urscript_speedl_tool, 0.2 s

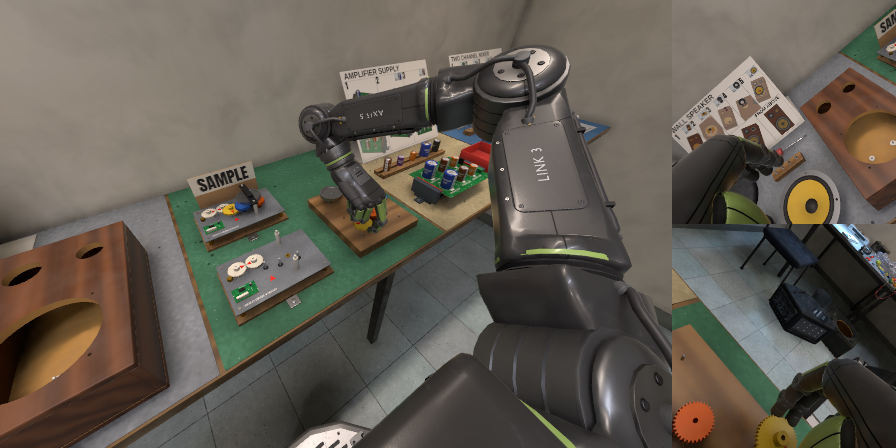R 62 362 409, 0 100 0, 78 0 -63, 35, tips 15 20 125, 24 70 126, 6 71 125, -10 42 56, -22 42 51. L -414 80 -79, 0 100 0, 55 0 -84, 96, tips 15 12 123, 21 -106 124, 4 -106 125, -13 -107 122, -28 -104 102. Base. Head -33 42. Camera 433, 0 67 74, 100 0 0

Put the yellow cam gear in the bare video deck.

speedl(in_tool([-0.077, -0.035, -0.065, 0.00, 0.00, -0.70]), a=5) # right
rq_move(201) # right
set_thumb([0.000, 0.000, 0.000]) # right
set_index([0.000, 0.000, 0.000]) # right
set_middle([0.000, 0.000, 0.000]) # right
set_ring([0.000, 0.000, 0.000]) # right
set_little([0.000, 0.000, 0.000]) # right
speedl(in_tool([0.002, 0.000, -0.001, 0.00, 0.00, 0.00]), a=5) # left
rq_move(0) # left
set_thumb([0.000, 0.000, 0.000]) # left
set_index([0.000, 0.000, 0.000]) # left
set_middle([0.000, 0.000, 0.000]) # left
set_ring([0.000, 0.000, 0.000]) # left
set_little([0.000, 0.000, 0.000]) # left
set_base([0.000, 0.000, 0.00])
set_head([0.00, 0.00])
